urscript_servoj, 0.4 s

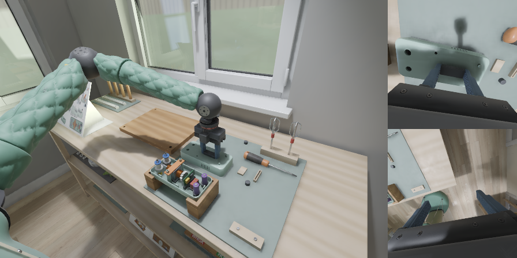R joints -3 118 22 115 -57 93 -148, 564 -478 317, 0 0 -100, 0 -100 0, 110. L joints 114 30 -114 108 106 -73 77, 714 32 62, 0 0 -100, 9 -100 0, 53. Torso joints 452. Base. Camera 263 -335 553, 60 59 -54, 67 -74 -7
servoj([-0.0495, 2.0547, 0.3777, 2.0135, -1.0035, 1.6205, -2.5776]) # right
rq_move(0) # right
servoj([1.9879, 0.5217, -1.9810, 1.8907, 1.8529, -1.2774, 1.3441]) # left
rq_move(132) # left
set_torso([0.452])
set_base([0.000, 0.000, 0.0000])

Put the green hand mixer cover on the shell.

servoj([1.9923, 0.5221, -1.9742, 1.8881, 1.8607, -1.2872, 1.3411]) # left
rq_move(155) # left
set_base([0.000, 0.000, -0.0002])
